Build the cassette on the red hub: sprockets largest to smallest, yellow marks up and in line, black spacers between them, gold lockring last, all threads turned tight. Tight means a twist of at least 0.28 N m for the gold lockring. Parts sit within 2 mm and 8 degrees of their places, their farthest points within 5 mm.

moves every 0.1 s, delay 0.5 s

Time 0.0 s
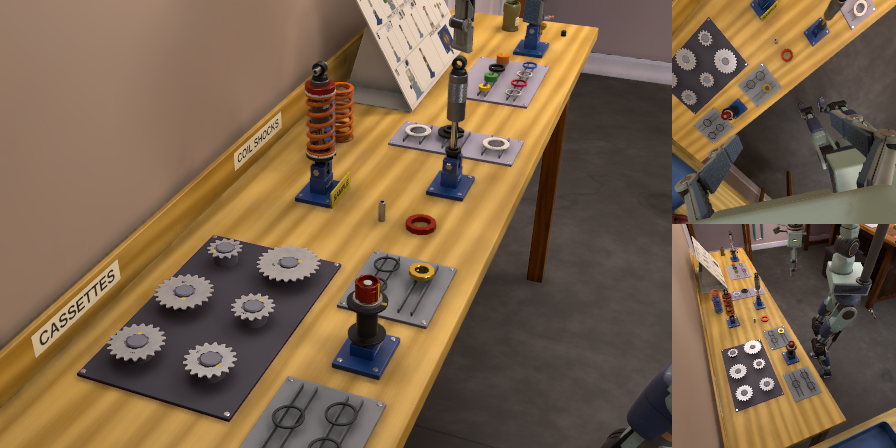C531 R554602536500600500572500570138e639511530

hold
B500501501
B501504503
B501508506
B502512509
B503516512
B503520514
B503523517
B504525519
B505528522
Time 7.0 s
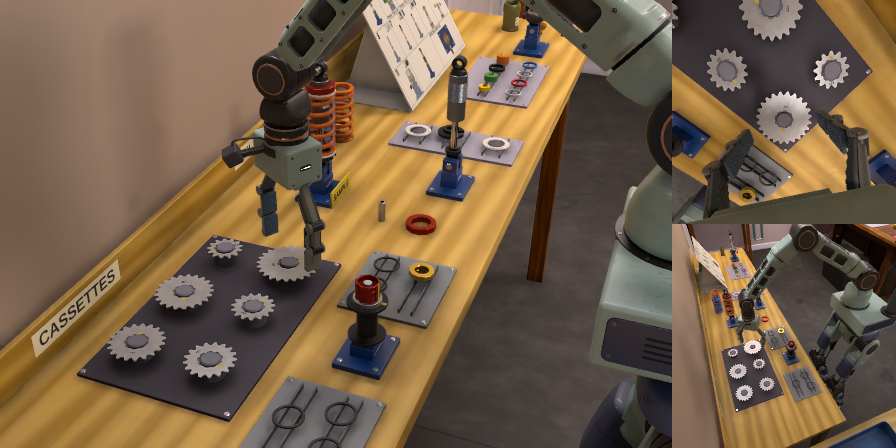C531 R482685538500600500442500582108e535551508

R496515499
R499512500501500500500
R500507500
hold
hold
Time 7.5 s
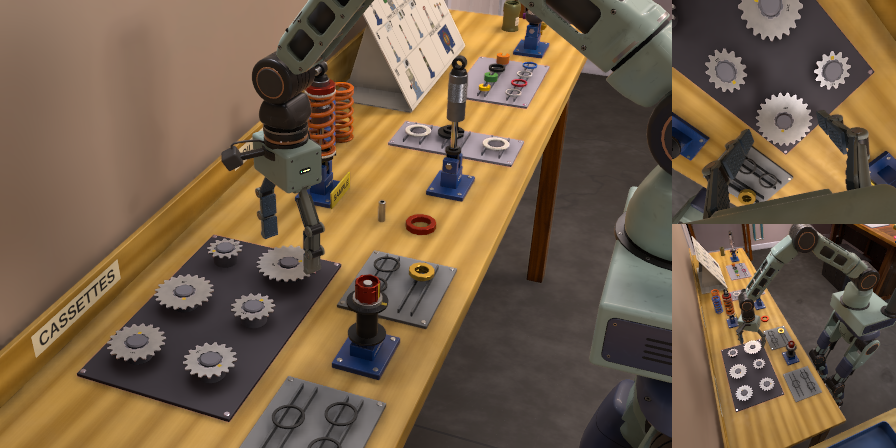C531 R482687538500600500442500582108e534552508

R500499500500500500484
hold
R500500500
hold
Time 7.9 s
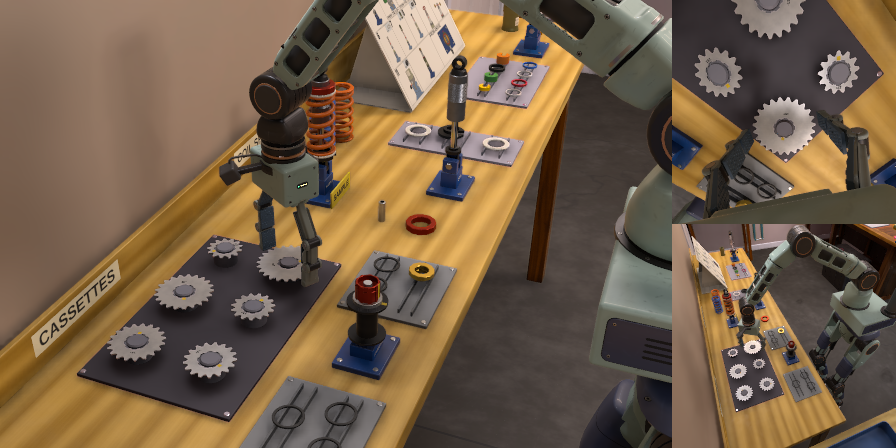C531 R481692538500600500442500582108e532556509

hold
hold
hold
hold
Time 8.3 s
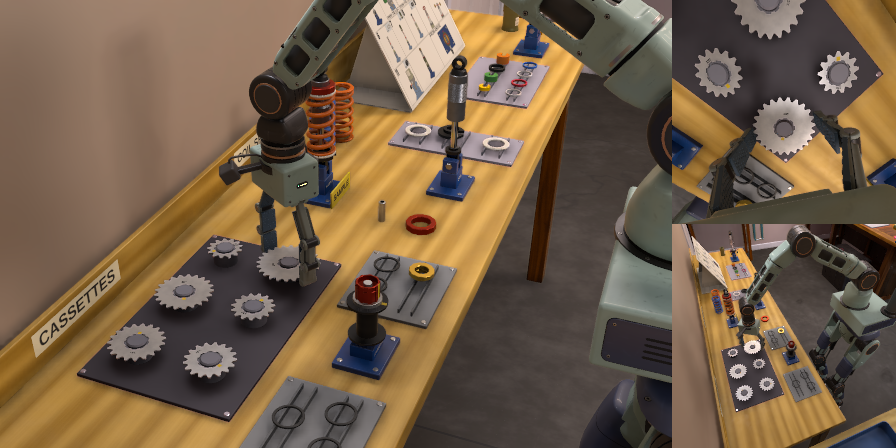C531 R481692538500600500442500582098e532556509

R500495500
R501488499
R503477496500503500500
R506469490500507500500
R513466478500511500500
R520467467500515500500
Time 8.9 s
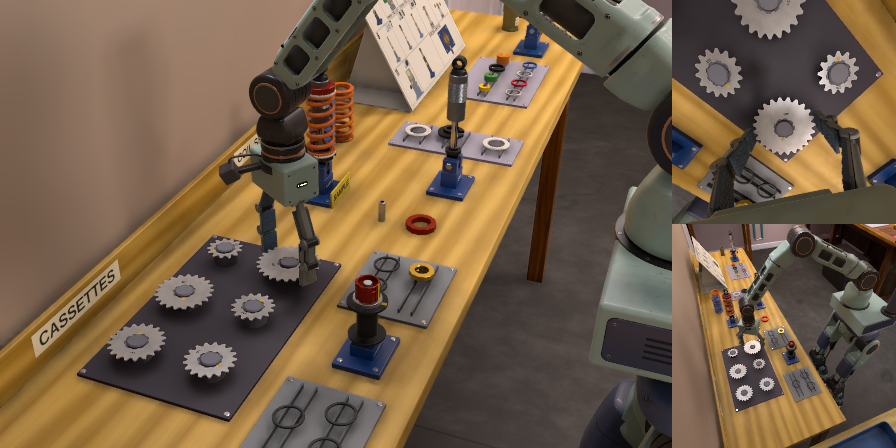C531 R481691538500600500442500582097e532556509

R523469463499516499500
R523470461499516499500e519468467
R525474460499515499500e520471466
R526479458499516499500e522474468
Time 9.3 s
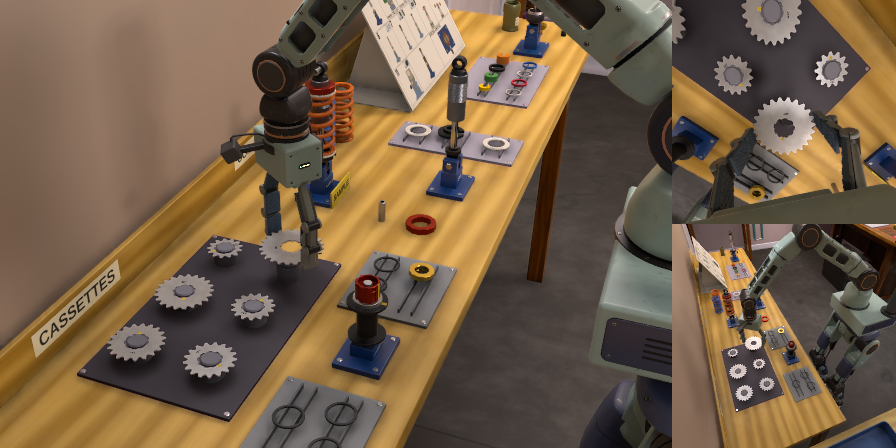C531 R483681535499600501449499586097e535549506

R526486457499516499500e522479472
R526492457500515499500
R524497461500512499500
R519501469499509500500
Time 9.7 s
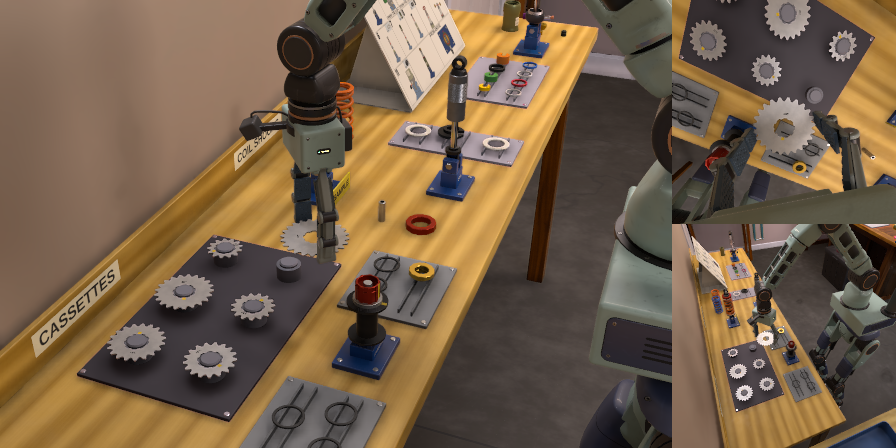C531 R493667518499600501470499595097e544533492

R512507481499505500500
R506511490
R502508496
R500503499
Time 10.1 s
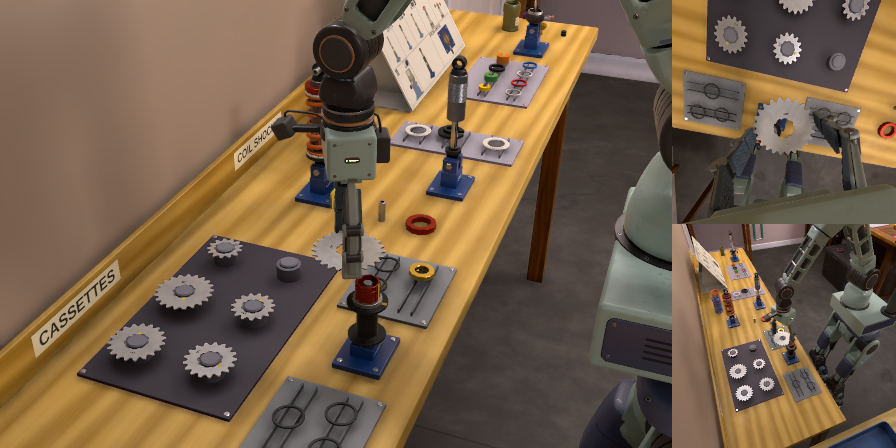C531 R505662500500600501493499600097e554523479

hold
hold
hold
hold
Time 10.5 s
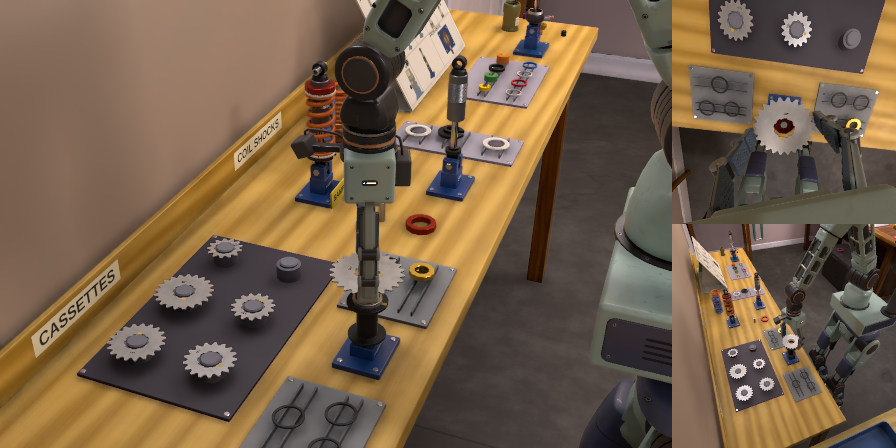C531 R510665492500600500500500600097e556521475

hold
R501501500500500503500
R502503500500500508500
R504503500500500511500
R503502501500500510500
R502503501500500506500
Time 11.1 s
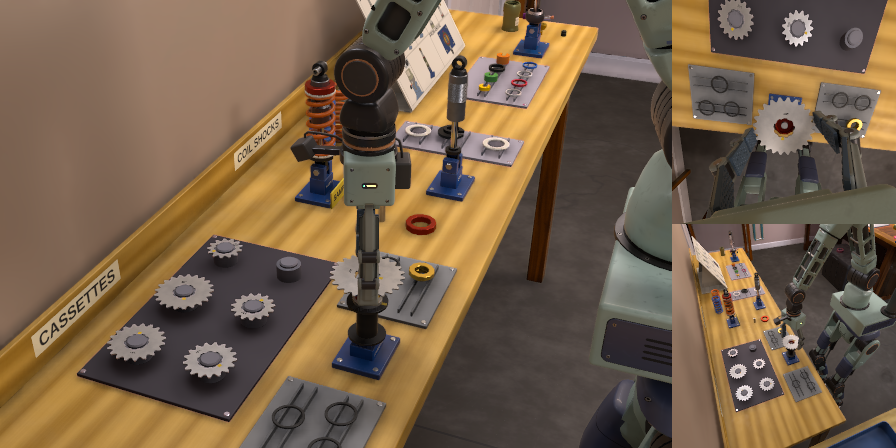C531 R510665492500600500499500600097e555522475

R499503500
R498502499
R497500500
R497500501
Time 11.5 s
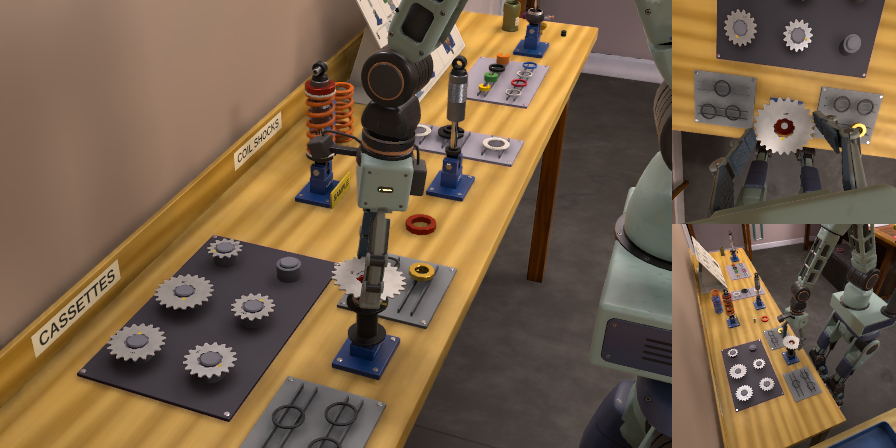C531 R511666492488599500500500600097e559520477

R497501501499500498500
R497502500500500495500
R497503499500500492500
R497504500500500490500
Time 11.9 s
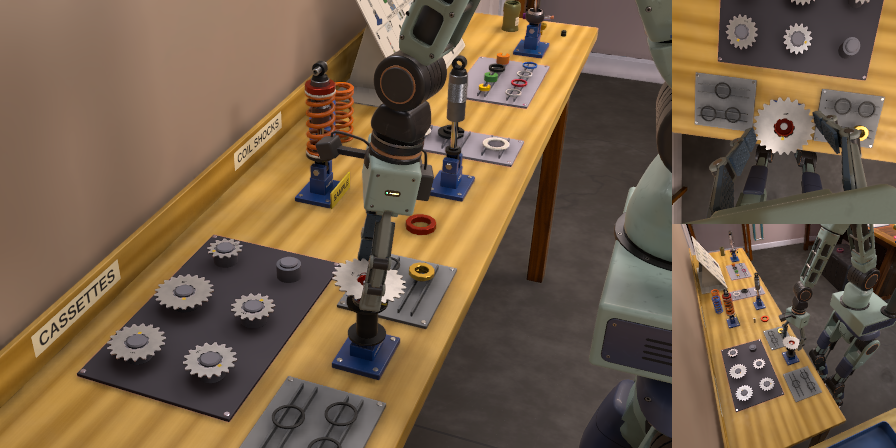C531 R511667492485599501500499600097e560520479

R497506500500500493500
R499508500500500497500
R500506500
R500505500500500500500
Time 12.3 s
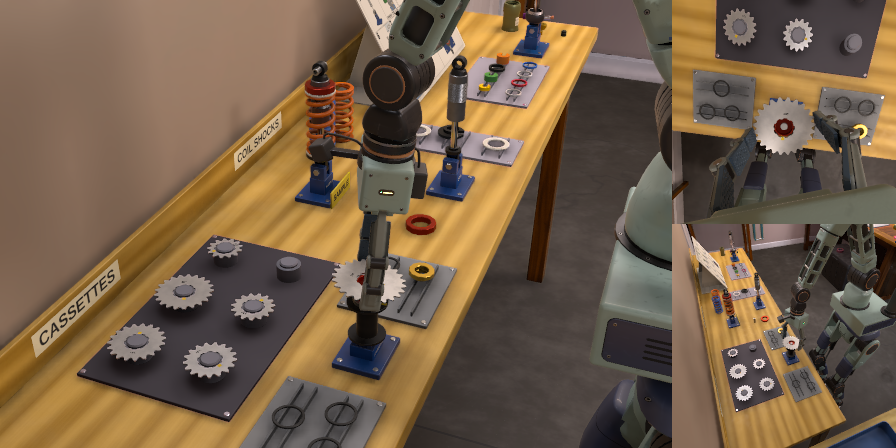C531 R511667492491600500499500600097e558521478

R500505500
R500505500
R500505500
R500505500
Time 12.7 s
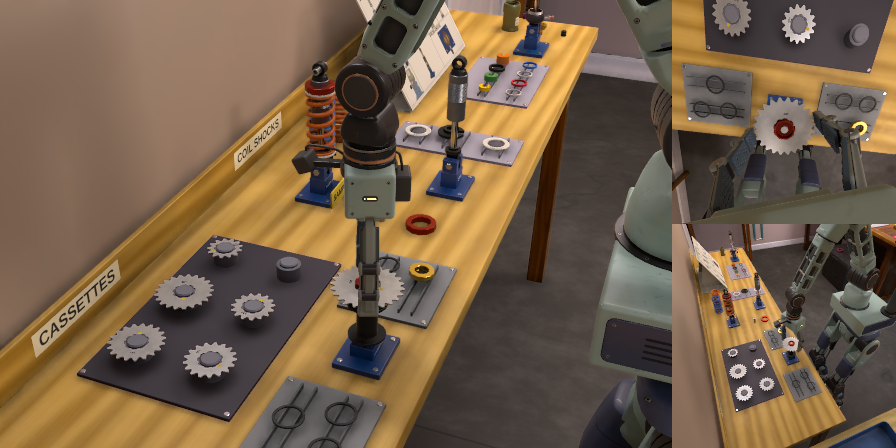C531 R510670492500600500499500600097e552524476

R500505500
hold
hold
R500501500500500500510
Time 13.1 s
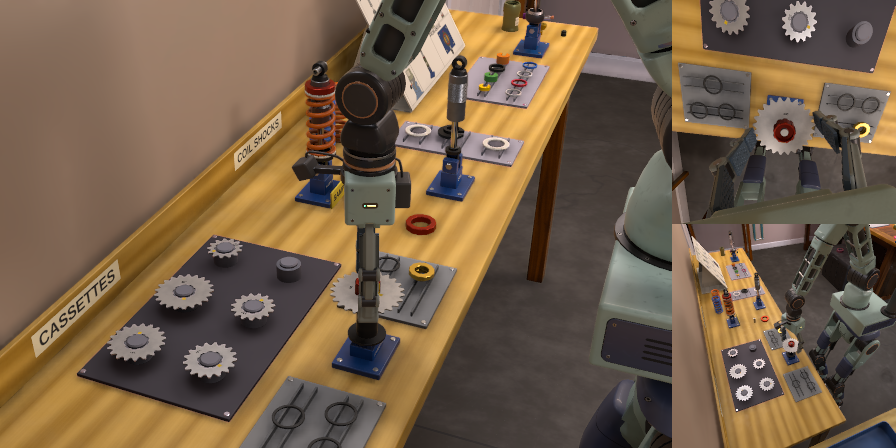C531 R510672492500600500499500600097e550525477

R500501500500500500507
hold
hold
R500497500
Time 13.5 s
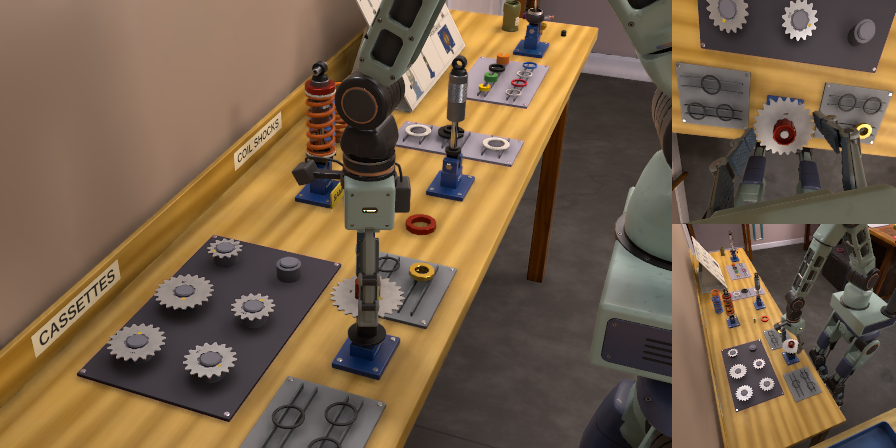C531 R510674492500600500499500600097e549526477

R500491500
R499482498500497500500
R498470492500490500500
R494470481500482500500
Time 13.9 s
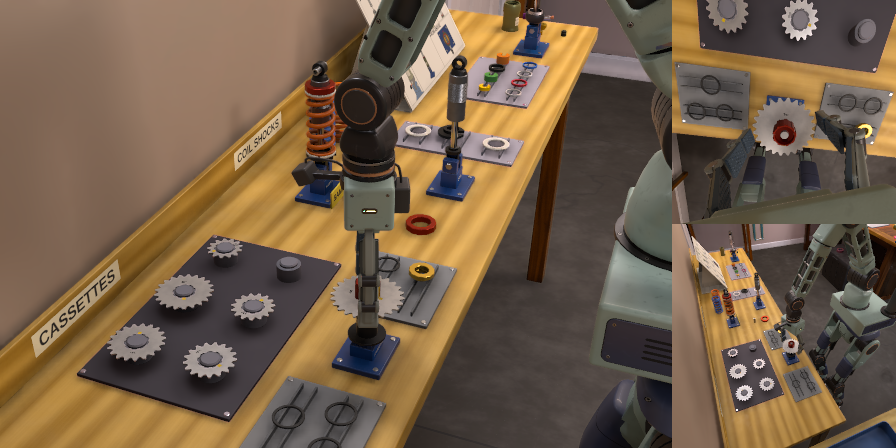C531 R510674492500600500499500600104e548526477

R490483465500476499500
R486497453500473499500
R484506449500472500500
R485514451500472500460
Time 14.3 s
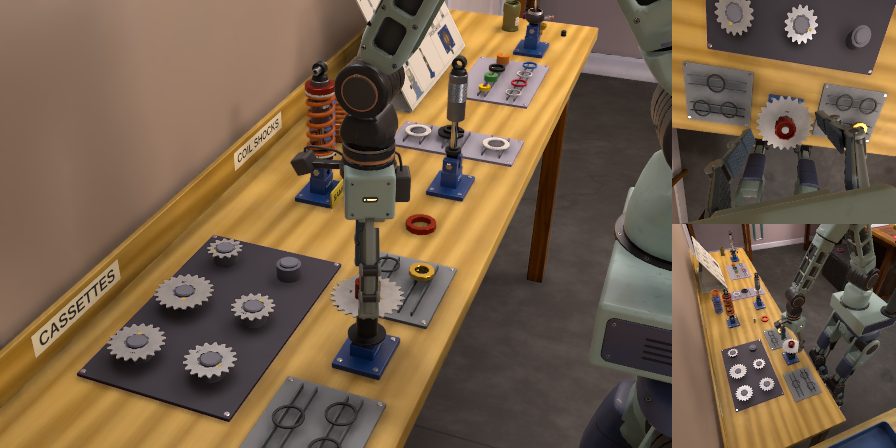C531 R510668491500600500495500600104e552524476

R486521455500472500460
R486527457499472500460
R486531458499472500460
R488533464500474500462
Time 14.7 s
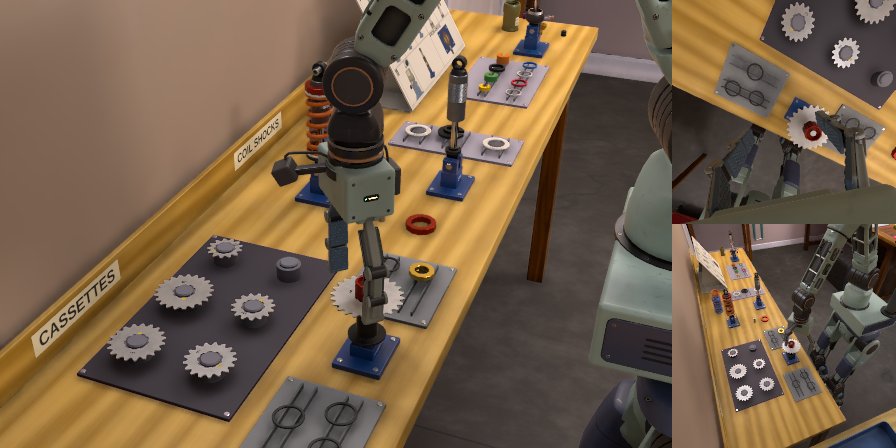C531 R505662475500600500459500591104e557520471

R491533470500476500500
R493529480499483501500e479521487
R497524490499491501500
R499516497
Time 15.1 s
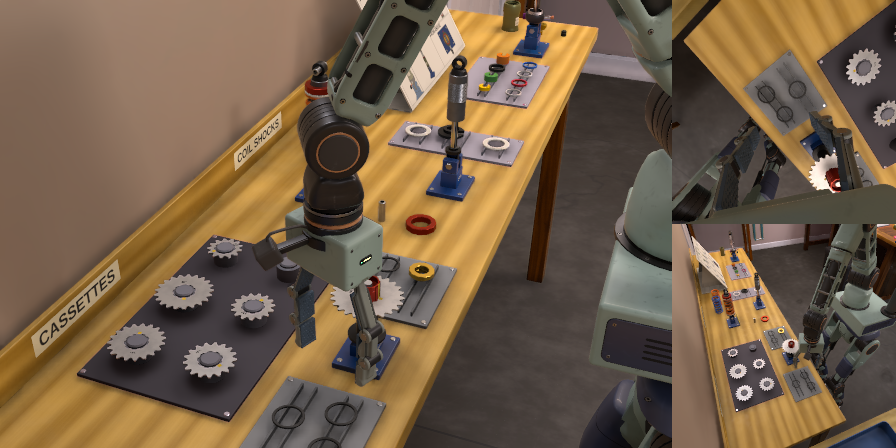C531 R499672455501600501425500566080e547526464

R500508500
R500502501
R500500501500500500500
hold
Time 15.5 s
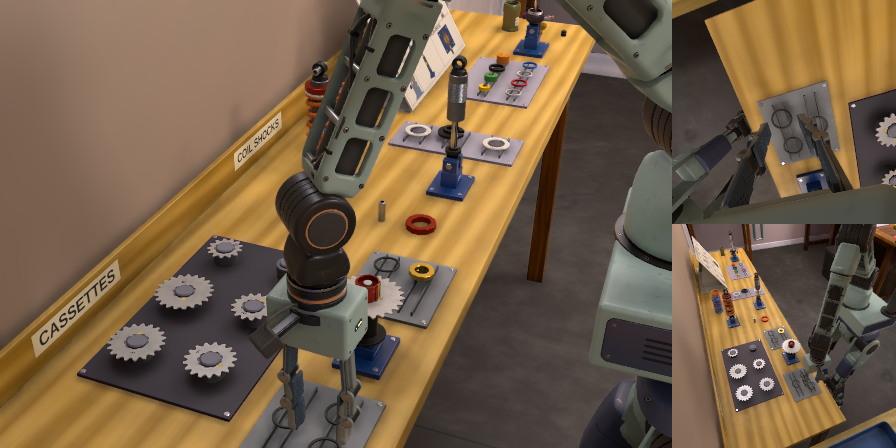C531 R496686443500600500408500540049e535537458

hold
R502505501
R504510501
R503511501
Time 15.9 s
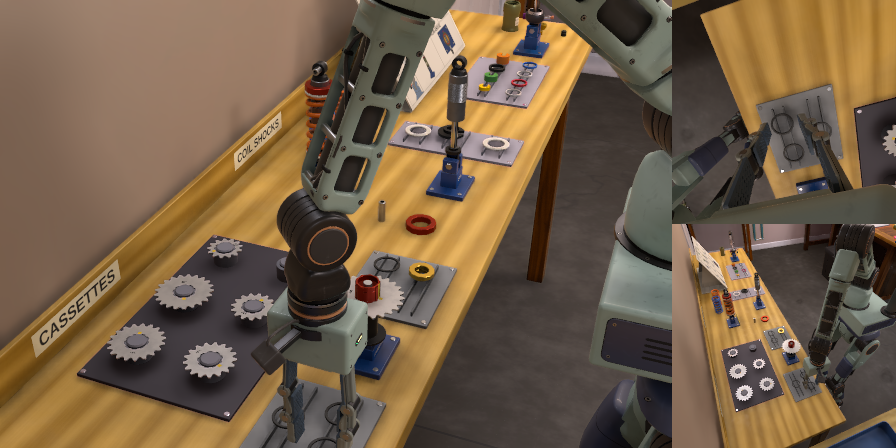C531 R496689443500600500408500539049e533540456

R502508500
R501504500
R500501500
hold
R500500500500500500487
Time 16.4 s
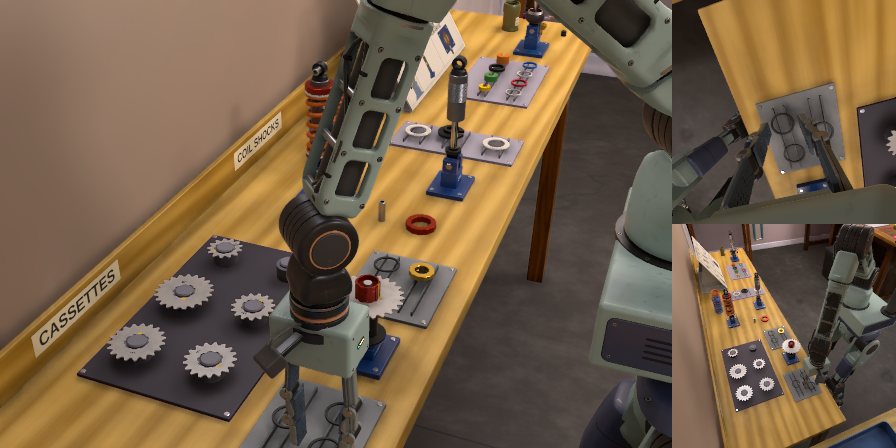C531 R497691444500600500408500539049e531541456

hold
hold
hold
hold
hold
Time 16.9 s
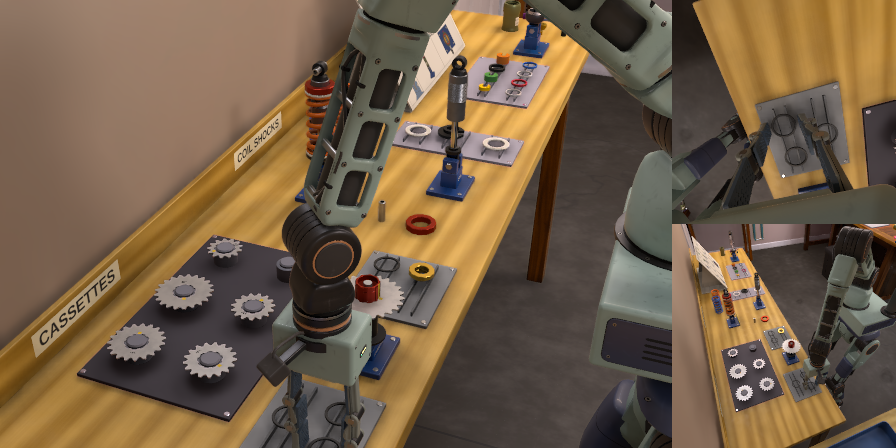C531 R497693444500600500408500539049e530543456

hold
hold
R499495500
R500488501
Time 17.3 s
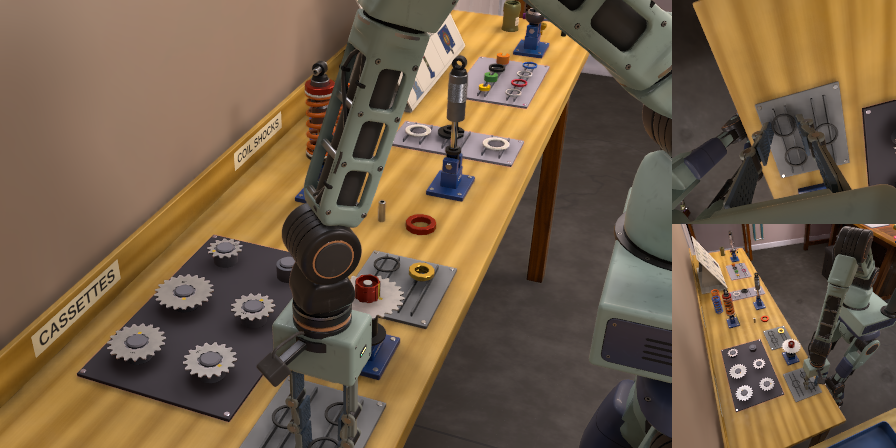C531 R497693444500600500408500539040e530543456

R502478504500502500500
R504469509500504500500
R506464520500506500500
R509463532500508499500
R511464537500509499500
R512465538500509500500
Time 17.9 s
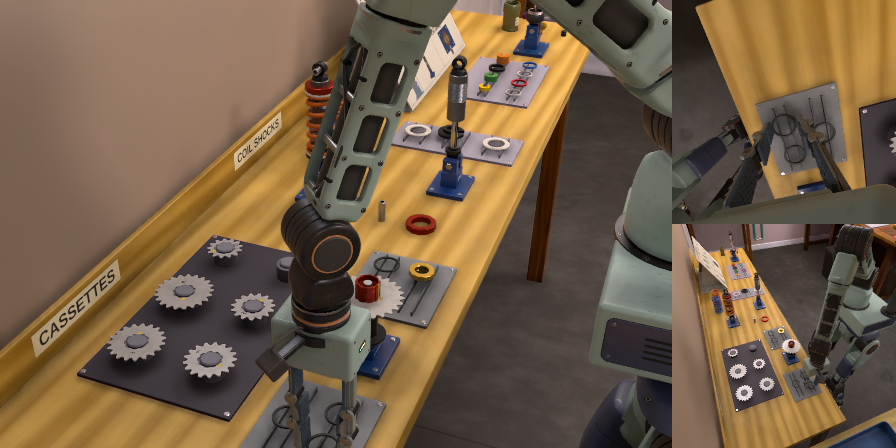C531 R497691444500600500408500539040e532541456

R513470541500508500500
R513476545500508499500
R513484547500509499500
R514491547500509499500
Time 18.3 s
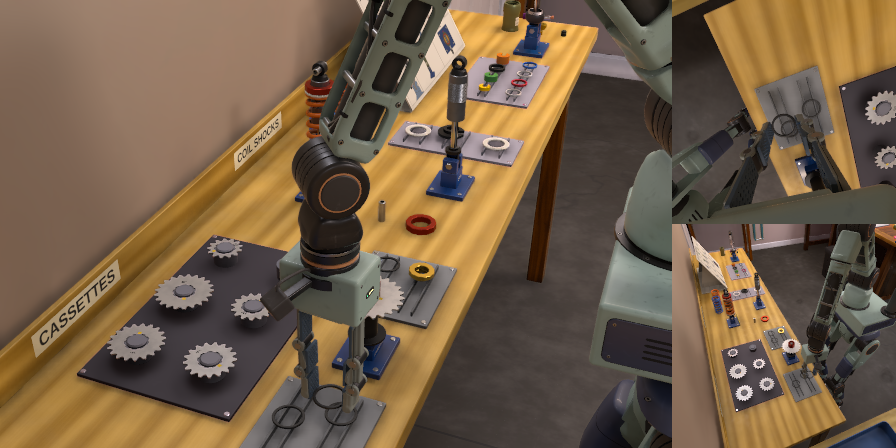C531 R499676452500600500412500547040e543530463

R513497542501507500500
R510502534501505500500
R506507523
R503511512
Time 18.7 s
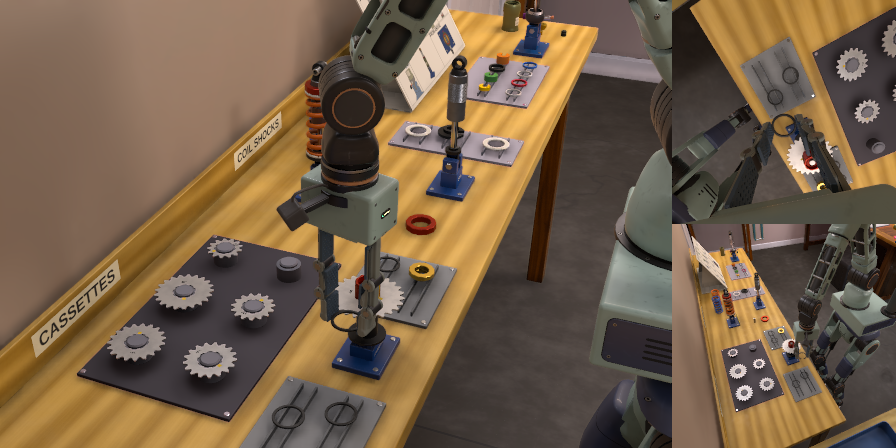C531 R505662471500600500418500558040e556521473

R501508504
R500503500
R500500499500501500500
R500500500
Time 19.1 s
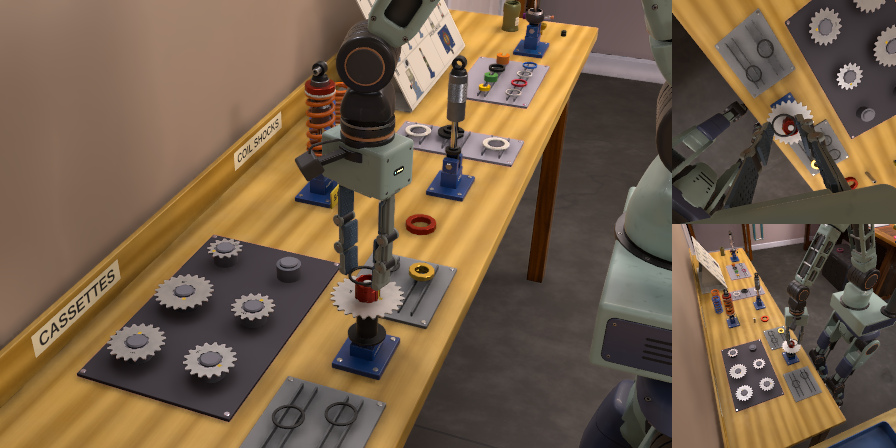C531 R510660489500600500425500566040e561519479

hold
hold
hold
R500501500499500501500
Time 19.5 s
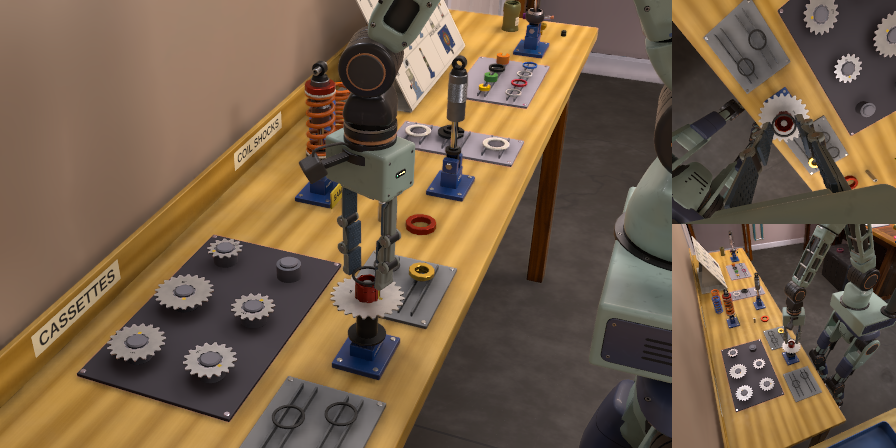C531 R510663492500600500425500567040e559521481

R502502502496500504500
R503503504493500506500
R502503504494500505500
R501503502497500503500
R500503499
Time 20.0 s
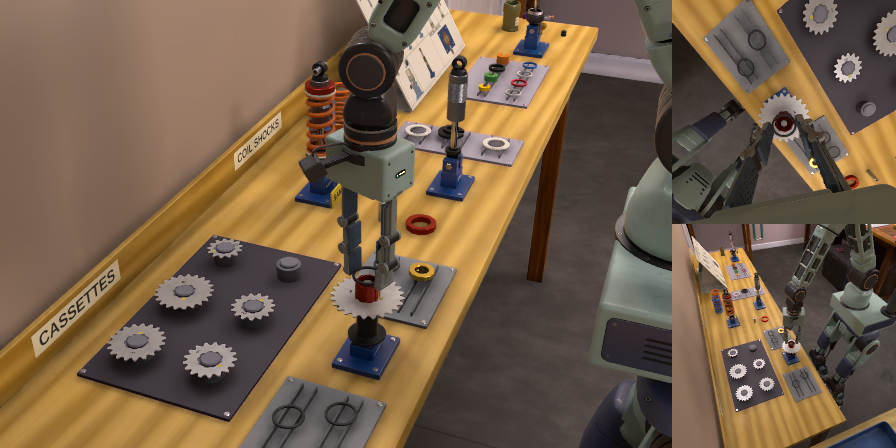C531 R510663492500600500426500567040e559521481

R499502499
R498501499
R498501498502500499500
R499501498503500497500
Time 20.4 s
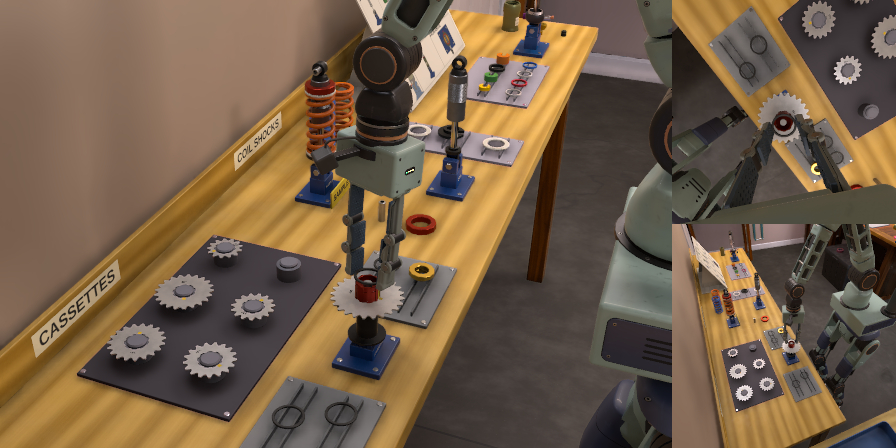C531 R511664493493599492426500567040e561520487

R499502499504500496500
R499504500505500496500
R500505500
R500505501501500499500
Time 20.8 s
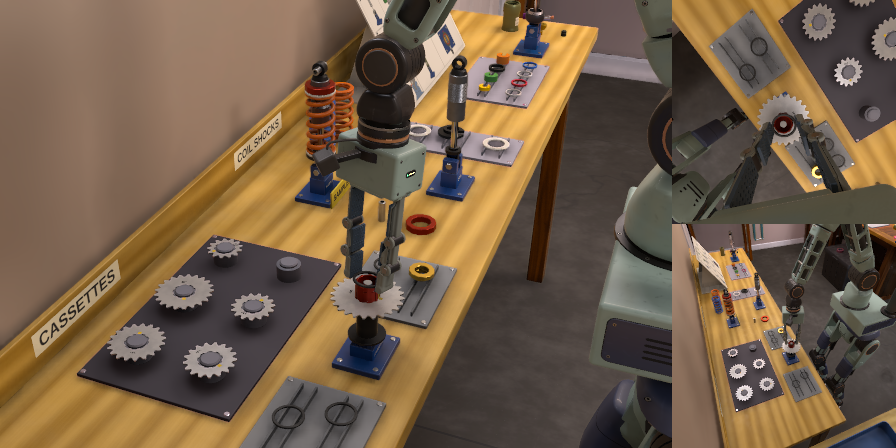C531 R511665493492599492426500567040e561521488

R500506501500500499500
R500506501501500499500
R500506501
R500506501501500499500
